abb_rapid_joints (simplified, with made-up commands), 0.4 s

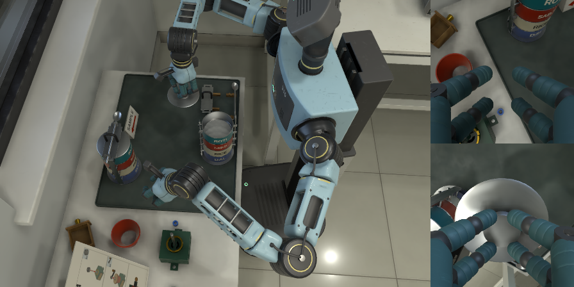R joints 95 40 -76 115 -81 103 -39, 406 -112 242, 4 1 -100, 41 -91 1, 8, tips 19 -12 129, 19 12 130, -19 13 130, -19 -14 130. L joints 61 64 -46 116 -98 77 -83, 521 213 236, 45 -35 -82, -62 -79 0, 18, tips 18 17 131, 19 -17 131, -19 -17 131, -19 17 131. Torso joints 718. Base. Camera 422 682 1260, -8 -50 -87, -99 15 0
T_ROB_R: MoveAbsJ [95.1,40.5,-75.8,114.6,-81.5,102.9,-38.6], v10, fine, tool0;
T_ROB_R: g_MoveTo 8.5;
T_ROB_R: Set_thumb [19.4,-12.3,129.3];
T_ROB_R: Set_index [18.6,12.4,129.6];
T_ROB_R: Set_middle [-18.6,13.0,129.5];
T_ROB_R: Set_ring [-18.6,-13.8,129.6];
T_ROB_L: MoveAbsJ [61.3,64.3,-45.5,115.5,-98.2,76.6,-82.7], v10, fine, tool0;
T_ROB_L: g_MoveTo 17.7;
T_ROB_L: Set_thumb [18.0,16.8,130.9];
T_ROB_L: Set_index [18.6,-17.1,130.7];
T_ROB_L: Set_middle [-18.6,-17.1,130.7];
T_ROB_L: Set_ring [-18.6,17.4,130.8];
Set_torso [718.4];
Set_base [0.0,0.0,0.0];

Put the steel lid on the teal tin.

T_ROB_R: MoveAbsJ [103.1,24.6,-78.1,116.5,-71.9,100.0,-26.5], v300, fine, tool0;
T_ROB_R: g_MoveTo 0.1;
T_ROB_R: Set_thumb [18.3,-3.4,125.5];
T_ROB_R: Set_index [18.6,-2.6,122.6];
T_ROB_R: Set_middle [-18.6,-2.0,122.5];
T_ROB_R: Set_ring [-18.6,2.2,122.6];
T_ROB_L: MoveAbsJ [61.3,64.3,-45.5,115.5,-98.2,76.5,-82.7], v10, fine, tool0;
T_ROB_L: g_MoveTo 17.9;
T_ROB_L: Set_index [18.6,-18.0,130.3];
T_ROB_L: Set_middle [-18.6,-17.3,130.3];
T_ROB_L: Set_ring [-18.6,17.7,130.7];
Set_base [0.1,0.0,0.0];
